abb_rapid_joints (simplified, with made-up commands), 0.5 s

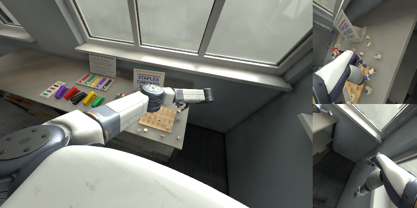R joints 16 141 -51 130 -40 8 159, 346 -471 304, 0 0 -100, 100 0 0, 96, tips 15 -12 123, 21 106 124, 4 106 125, -13 107 122, -28 104 102. L joints 66 -8 -92 43 46 -103 111, 584 28 53, -24 13 -96, -47 -88 0, 11, tips 15 -28 124, 15 -65 125, 6 -43 75, -10 -40 66, -21 -39 60. Torso joints 752. Base. Head 22 53. Camera 119 28 675, 56 23 -80, 38 -93 0
T_ROB_R: MoveAbsJ [16.3,140.8,-51.4,130.4,-39.9,8.2,158.6], v10, fine, tool0;
T_ROB_R: g_MoveTo 96.0;
T_ROB_R: Set_thumb [14.9,-12.0,123.1];
T_ROB_R: Set_index [21.1,105.6,124.2];
T_ROB_R: Set_middle [3.9,106.3,125.3];
T_ROB_R: Set_ring [-12.6,106.7,121.6];
T_ROB_R: Set_little [-28.1,104.4,102.2];
T_ROB_L: MoveAbsJ [66.4,-8.5,-92.2,42.7,45.7,-103.4,111.3], v10, fine, tool0;
T_ROB_L: g_MoveTo 11.4;
T_ROB_L: Set_thumb [14.9,-28.1,124.3];
T_ROB_L: Set_index [15.4,-65.4,125.2];
T_ROB_L: Set_middle [6.2,-43.5,74.8];
T_ROB_L: Set_ring [-9.8,-40.3,66.3];
T_ROB_L: Set_little [-21.4,-39.0,59.7];
Set_torso [752.0];
Set_base [0.0,0.0,0.0];
Set_head [22.1,53.1];

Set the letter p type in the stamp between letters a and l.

T_ROB_R: MoveAbsJ [16.3,140.7,-51.4,130.3,-39.9,8.3,158.6], v10, fine, tool0;
T_ROB_L: MoveAbsJ [65.1,-9.3,-92.8,40.6,44.8,-101.3,110.8], v30, fine, tool0;
T_ROB_L: g_MoveTo 11.5;
T_ROB_L: Set_thumb [14.9,-28.2,124.4];
T_ROB_L: Set_index [14.9,-66.3,125.6];
T_ROB_L: Set_middle [6.1,-43.4,74.7];
T_ROB_L: Set_ring [-9.8,-40.2,66.3];
T_ROB_L: Set_little [-21.2,-39.0,59.7];
